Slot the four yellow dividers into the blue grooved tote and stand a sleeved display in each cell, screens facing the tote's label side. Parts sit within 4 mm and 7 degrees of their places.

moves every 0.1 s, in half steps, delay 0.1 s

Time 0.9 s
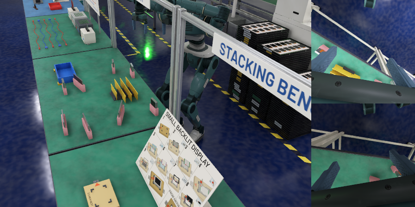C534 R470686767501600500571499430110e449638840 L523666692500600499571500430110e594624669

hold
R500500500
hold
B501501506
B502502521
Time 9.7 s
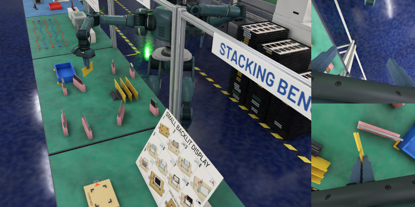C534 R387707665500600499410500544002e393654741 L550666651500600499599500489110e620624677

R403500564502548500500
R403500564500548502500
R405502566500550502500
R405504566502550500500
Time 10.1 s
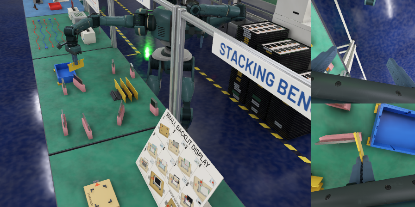C534 R365707679500600499433501574002e393659750 L550666651500600499599500489110e620624677

R409510563502546500500
R425526552500538502500
R444542538500528502500
R467548521500516502500
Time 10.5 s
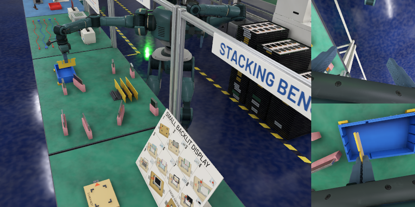C534 R348713691501600500458500591002e393661752 L550666651500600499599500489110e620624677

R485542507
R496524501500502500500
hold
hold
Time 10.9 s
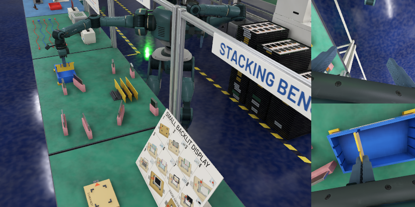C534 R346719692500600500461500592002e393661751 L550666651500600499599500489110e620624677

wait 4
R500498502
hold
R500500500
hold
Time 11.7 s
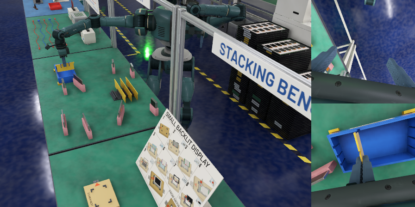C534 R346719692500600500461500592002e393661752 L550666651500600499599500489110e620624677

hold
R496504501
R492506500
R494508499498500502500
R496510501
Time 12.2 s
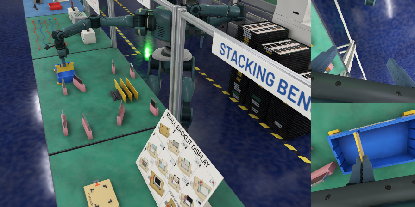C534 R345720692500600499461500592002e393661751 L550666651500600499599500489110e620624677

R498510502500500500500
R500510500
R500512500
R500512500
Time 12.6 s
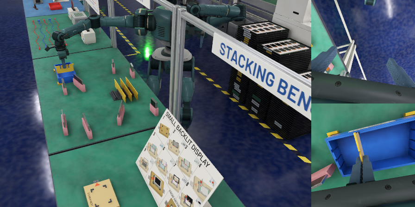C534 R345722692500600500461500592002e393661751 L550666651500600499599500489110e620624677

R500510500
R500510500
R500512500
R500512500
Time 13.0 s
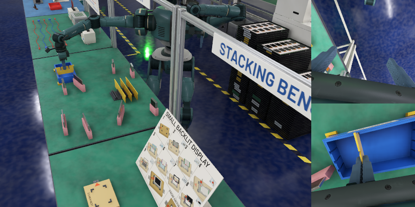C534 R345725692500600500461500592002e393661750 L550666651500600499599500489110e620624677

R500510500
R500510500
R500510500
R500510500
